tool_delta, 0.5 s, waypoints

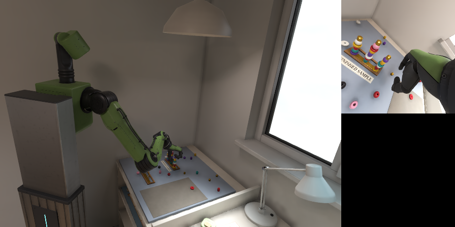R 84 746 1177, 15 98 -9, 86 -9 51, 14, tips 17 26 106, 17 68 108, 7 43 74, -10 40 66. Base. Camera 1624, 2 33 94, 100 -7 0

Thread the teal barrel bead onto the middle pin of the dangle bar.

R446625599511514555501t500499501i500500500m500500500r500500500 B500500500
